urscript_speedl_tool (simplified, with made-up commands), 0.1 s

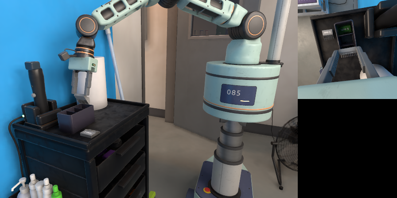R -240 164 618, -11 96 -27, -93 0 36, 44. Camera 1118, 0 28 96, 100 0 0

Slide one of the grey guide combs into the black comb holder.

speedl(in_tool([-0.028, -0.002, 0.086, 0.00, 0.00, 0.00]), a=5)
rq_move(134)
